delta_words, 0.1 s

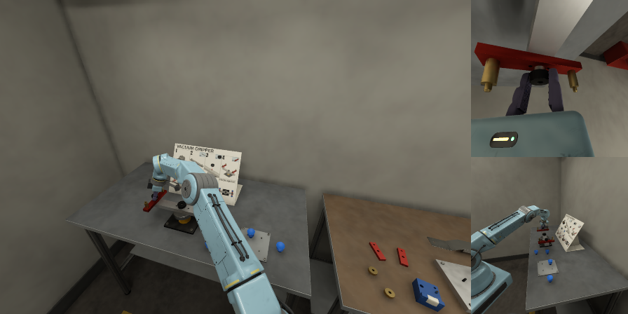R -396 616 677, -35 93 -12, 31 -1 -95, 29. Base. Camera 747, 0 50 87, 100 0 0

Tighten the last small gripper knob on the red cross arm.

R left 1 down 1 tipaway 0 close 29 B500500500
